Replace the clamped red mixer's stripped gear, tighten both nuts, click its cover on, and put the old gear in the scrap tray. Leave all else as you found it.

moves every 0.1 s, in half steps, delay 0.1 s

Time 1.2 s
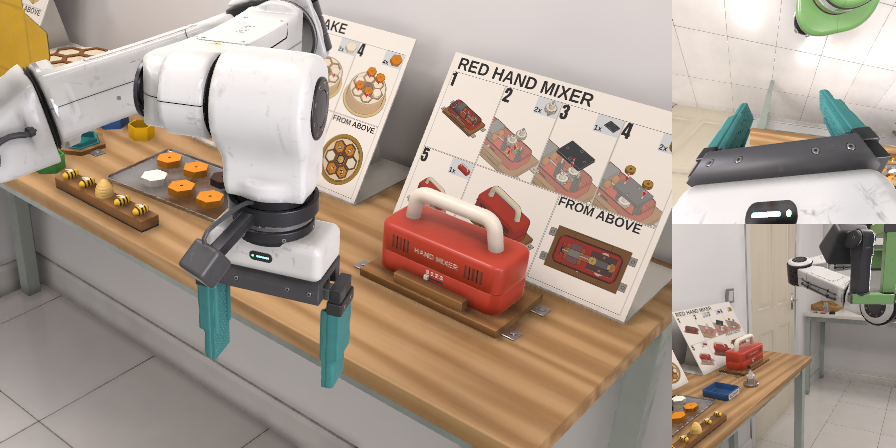C529 R492615409500600500406500534094e488568494

hold
R500496500
R500484500e500484500
R500470500e500470500
R500456500e500458500
R500448500e499452498
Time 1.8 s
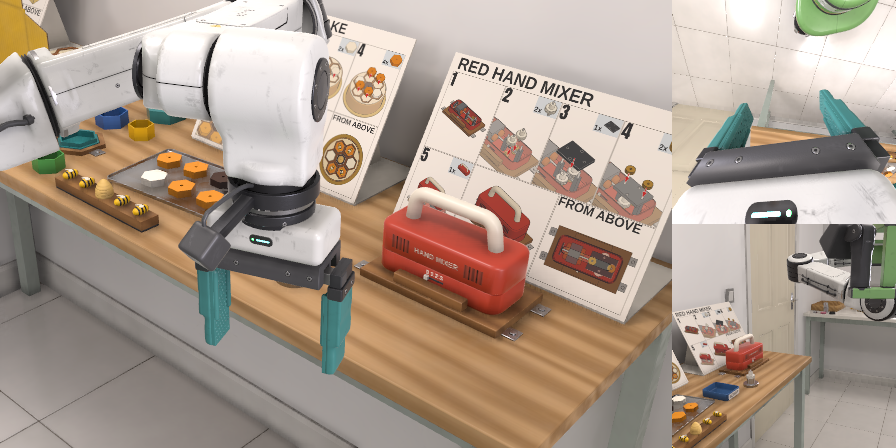C529 R492609409500600500406500534094e488562494

R499448498e499452498
R499456498e499458498
R500466500e500464500
R500466500e501464502
R500460500e501460502
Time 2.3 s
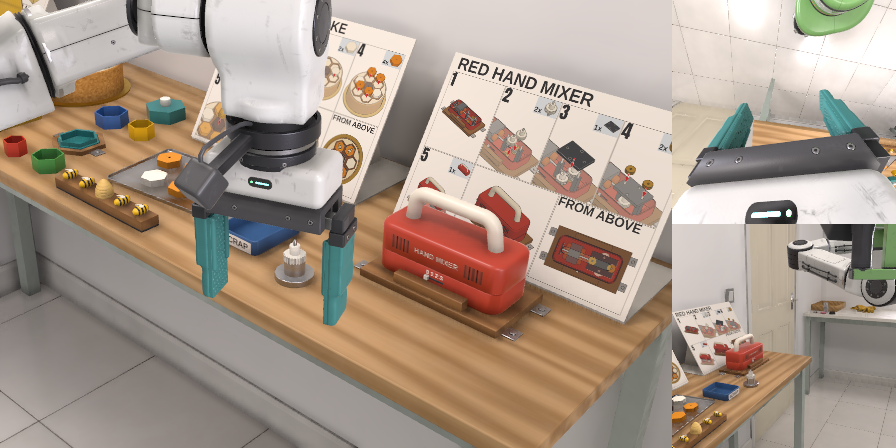C529 R492598409500600500406500534094e488551494

R500454500e500456500
R500456500e500458500
R500458500e500458500
R500462500e500460500
R500472500e501466502
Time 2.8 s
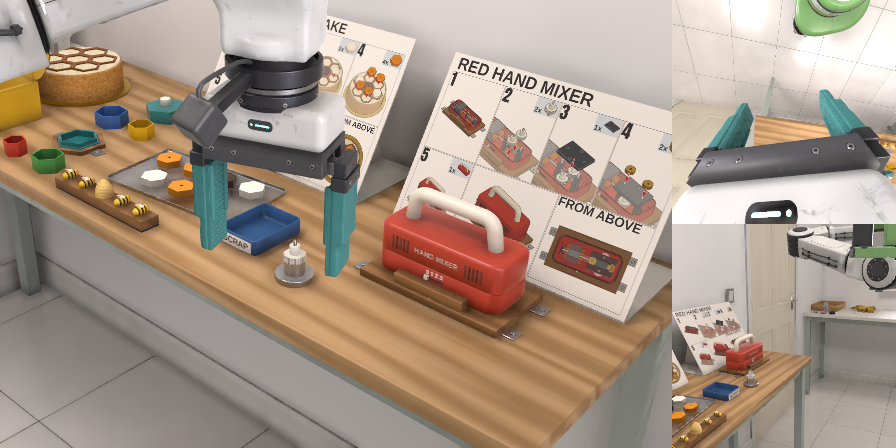C529 R492586409500600500406500534094e488540494

R500486500
hold
hold
hold
hold
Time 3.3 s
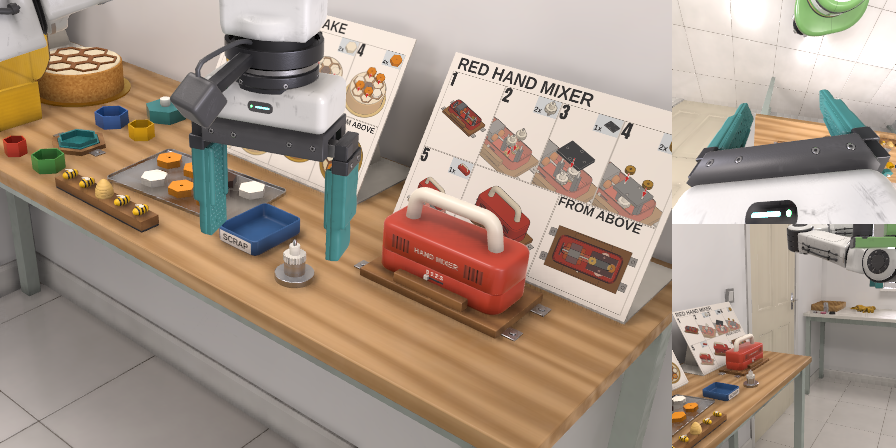C529 R492585409500600500406500534094e488538494

hold
B503497493
B509491479
B516484464
B522478451
B525474442
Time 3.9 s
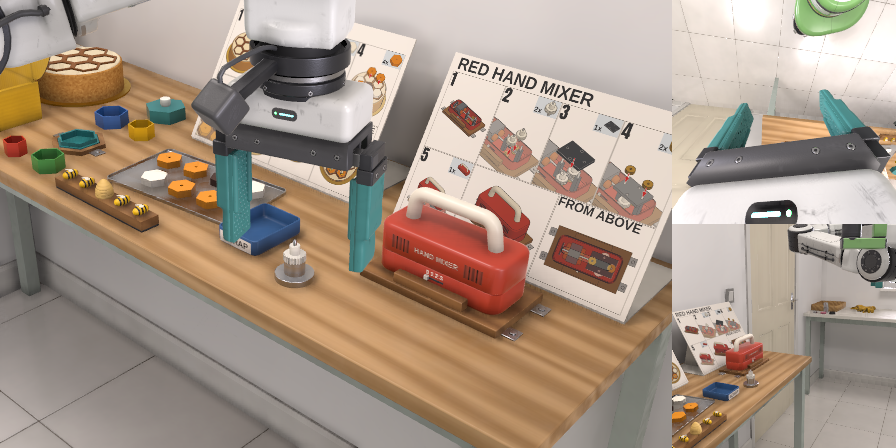C529 R500585402500600500409500542094e508538486

B527472436
B528471435
B526473439
B523477447
B518483460
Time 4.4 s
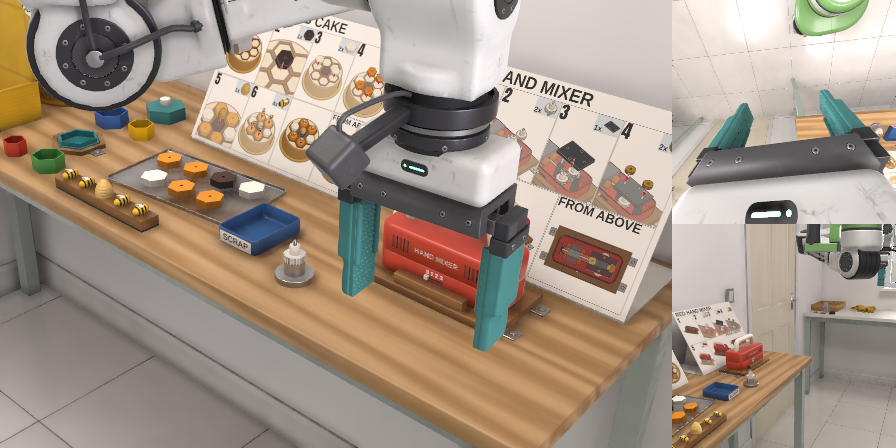C529 R522585380500600500421500562094e547538460

B511490476
hold
hold
hold
hold
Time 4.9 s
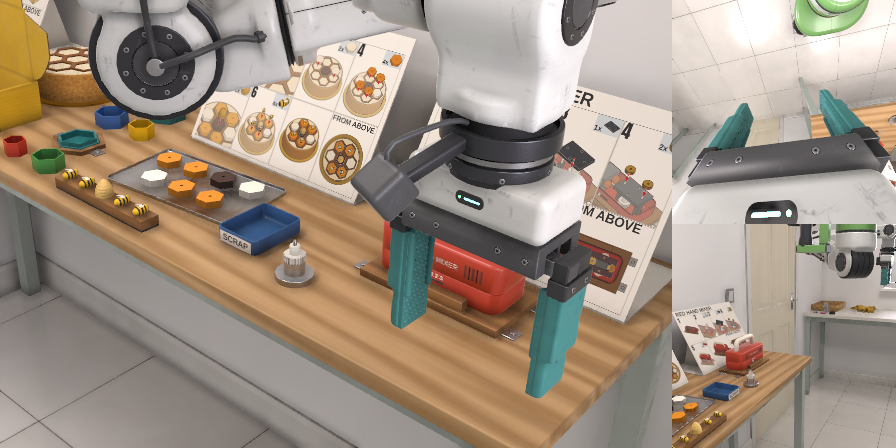C529 R526585374500600500425500566094e554537454

hold
R515506526500492500500 B500500500
R533516556500482500500
R548522579500474500500
R553524588500470500500
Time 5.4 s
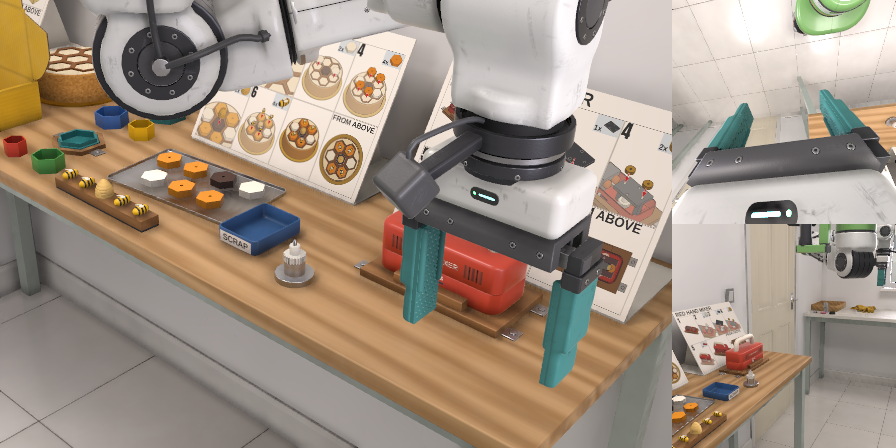C529 R531587382500600500420500560094e553539467

R558526594500468500500
R557528597500468500500
R556528596500470500500
R558526594502470499500e462534595
R555526597502468499500e456530590
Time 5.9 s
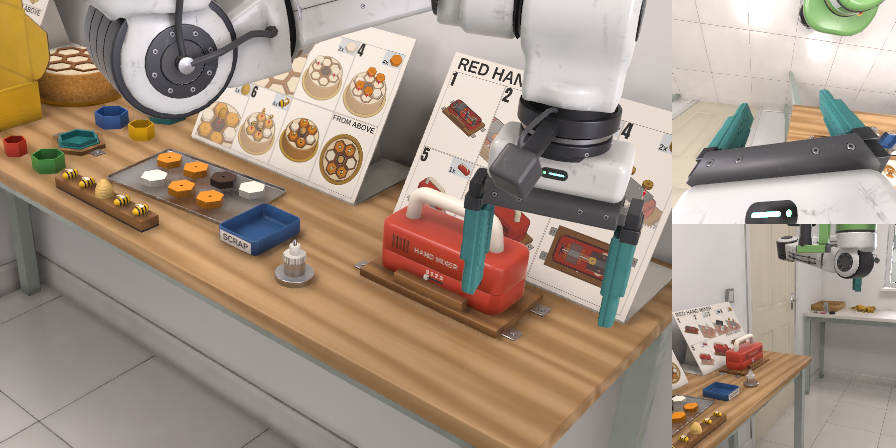C529 R546594407500600499406500534094e545547495

R553528598502468499500e451526586
R549528599500468500500
R546530601500468500500
R540530603502468499500
R535530604502470499468
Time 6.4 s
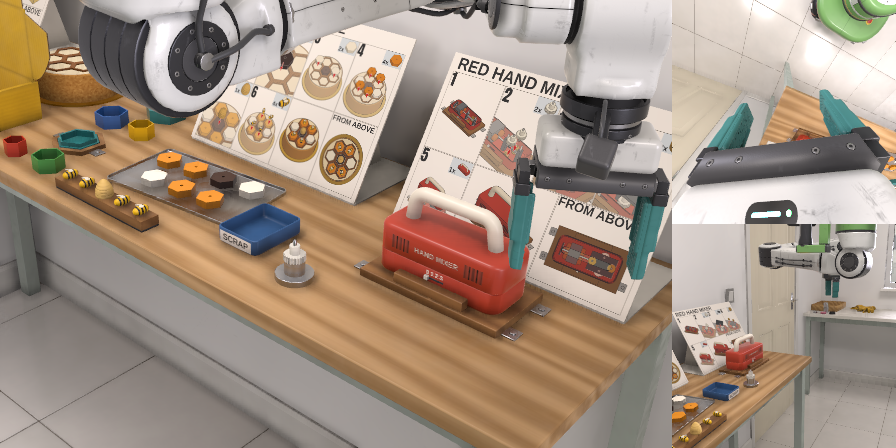C529 R560602433500600499400500505094e531554516

R528530605500470500500
R522532607500468500500
R518532608502468499500
R513534609502470499500
R508534608500470500500e427530544
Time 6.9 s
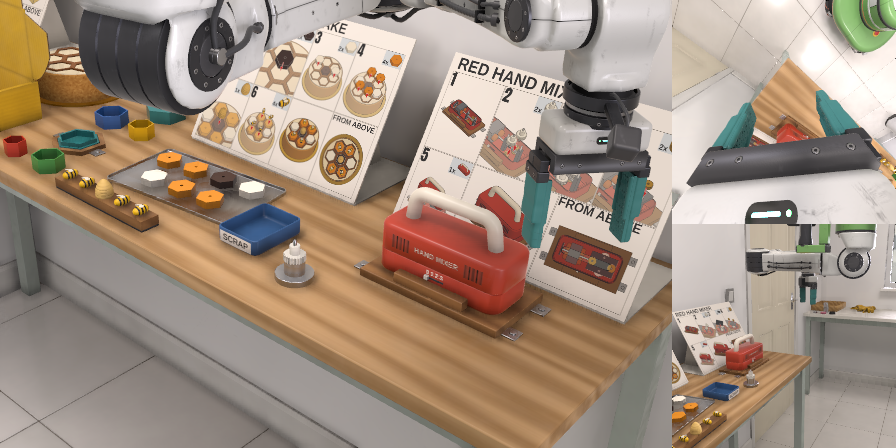C529 R566611462500600500403500477076e512560531

R503534609500470500500e429530535
R496534609501472502500e427528534
R490532609502472499500e426522529
R486536607502472499500e428522525
R485532608502472499500
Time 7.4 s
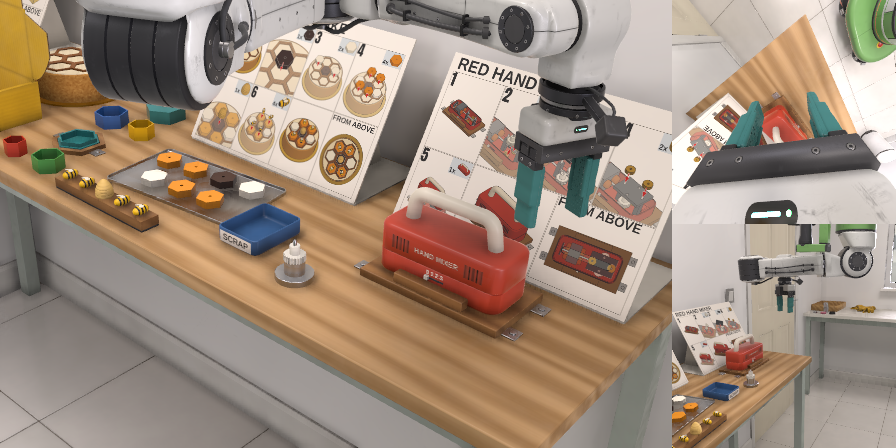C529 R566620491500600499413500451062e493567540

R482534607501472502500
R482534607500472500500
R482534605500474500500
R483532602502474499500
R485526582502478499500
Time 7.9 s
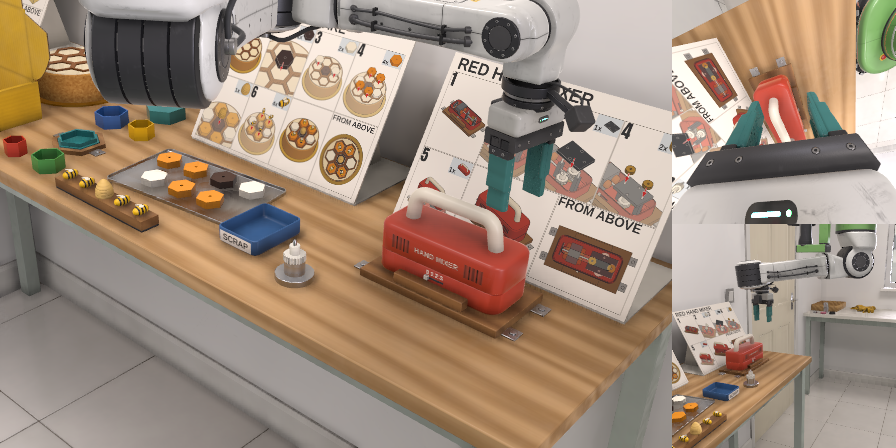C529 R562629519500600499427499431062e478571543

R488520560500484500500
R494510532
R499502511
hold
hold
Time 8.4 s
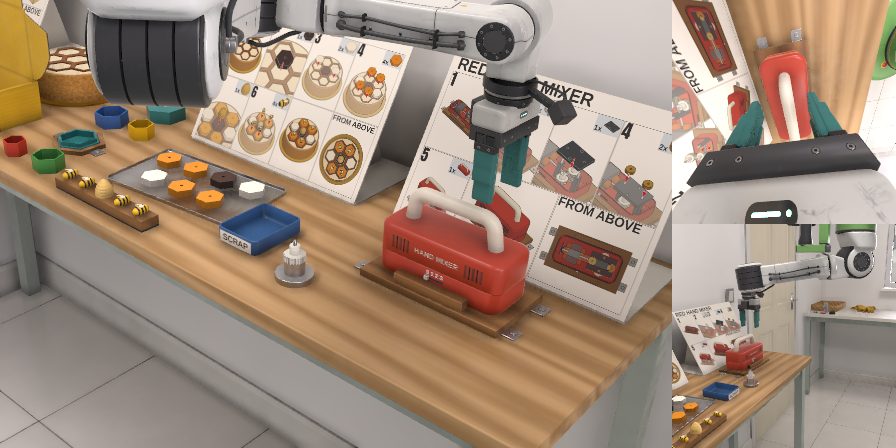C529 R560633530500600499434500424062e475572544

hold
hold
R500498497
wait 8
R479514516500500500484
R459528532
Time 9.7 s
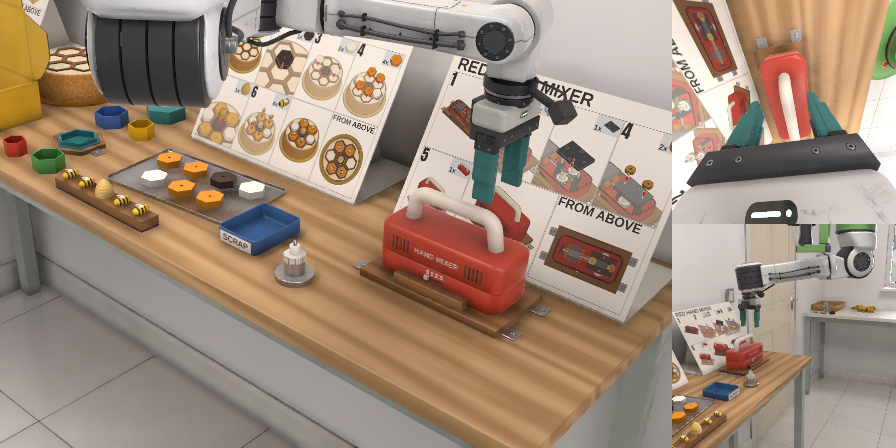C529 R560633530500600500434500425062e473573544

R446536542500498500500e444524500
R449538539
R466542524
R489544509
R500544500
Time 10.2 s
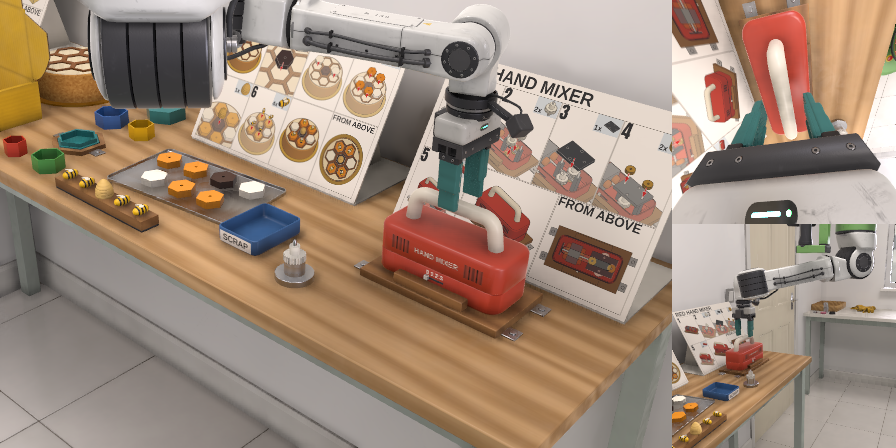C529 R549643539500600499435500424046e463579543

R500540500
R499524498
hold
hold
R500498500500500500460
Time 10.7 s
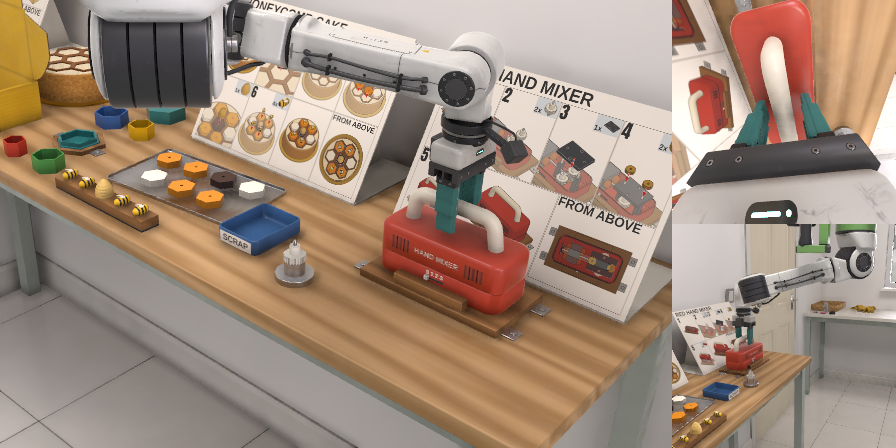C529 R549650539500600500435500424046e463582542

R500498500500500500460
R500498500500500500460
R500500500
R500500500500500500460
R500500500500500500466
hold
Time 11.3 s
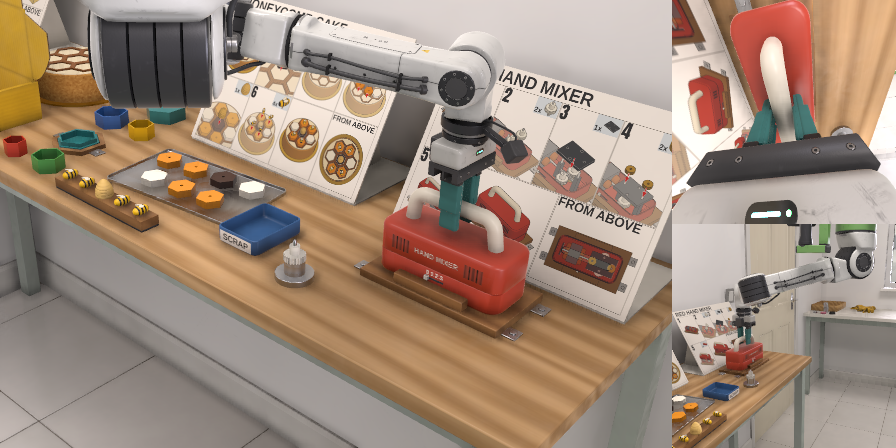C529 R549650539500600499435499424026e463582542

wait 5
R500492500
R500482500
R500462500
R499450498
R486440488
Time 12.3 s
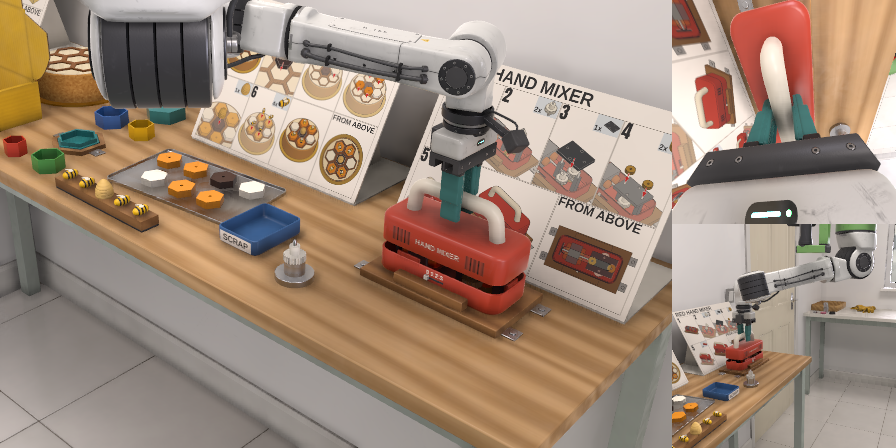C529 R549644539500600500435500424027e463578543

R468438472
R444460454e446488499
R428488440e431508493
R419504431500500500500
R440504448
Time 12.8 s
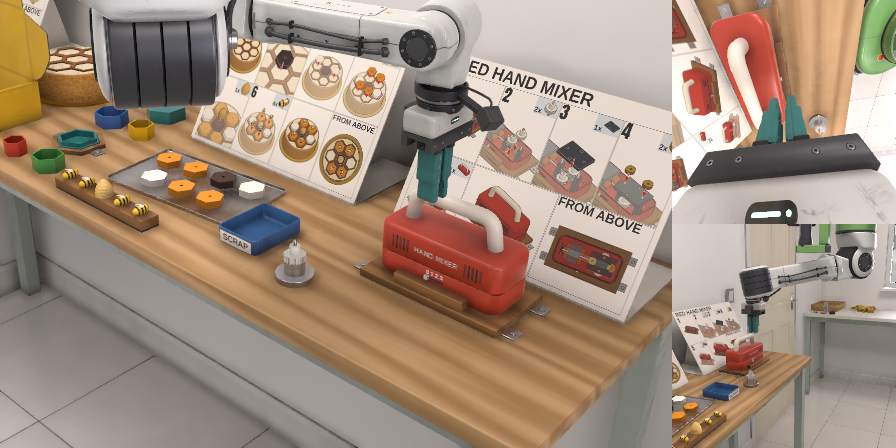C529 R534636526501600500435501424002e449575543

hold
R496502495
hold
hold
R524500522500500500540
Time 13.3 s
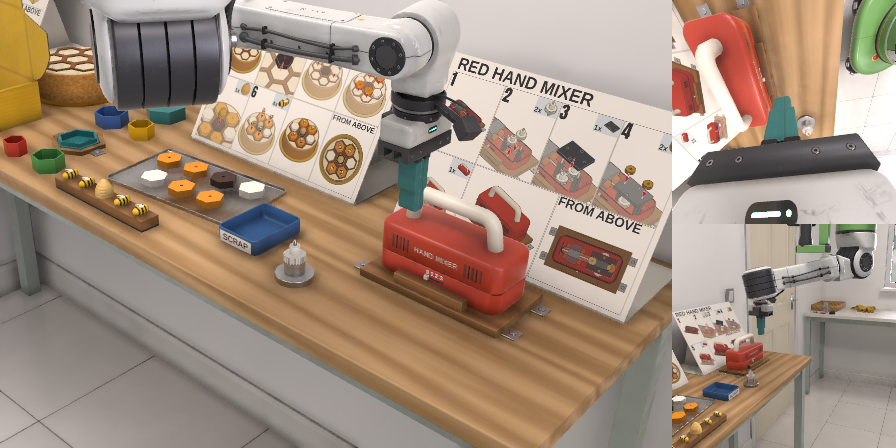C529 R530636523500600500435500424000e446576542

R550502542500500500540
R564502554500500500540
R564504554500500500540
R558516549500500500540
R546530540500500500539
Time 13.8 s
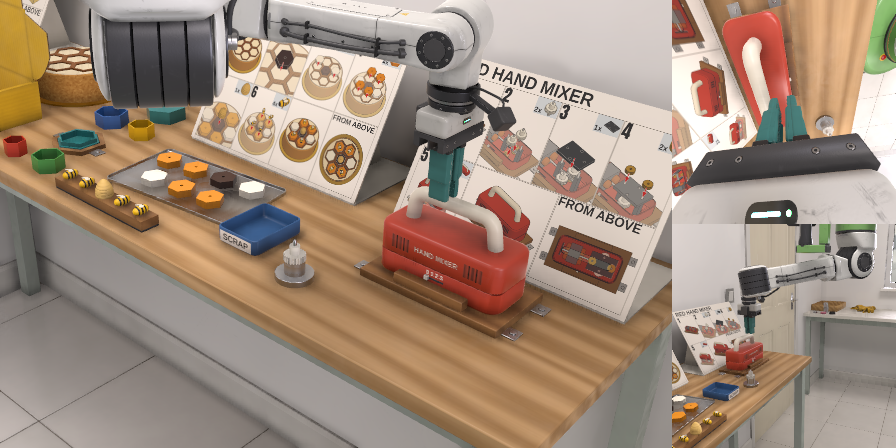C529 R544637535500600499435500424016e457575544

R526540523
R508544507502500499500
R502544499
R500536500
R499522498
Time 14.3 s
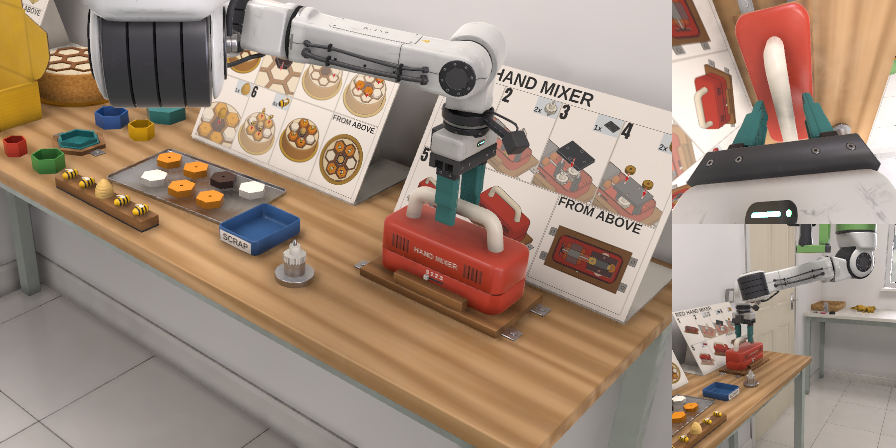C529 R549649539500600500435500424050e463580543

hold
hold
R500500500500500500460
R500500500500500500460
R500498500500500500460
R500498500500500500460
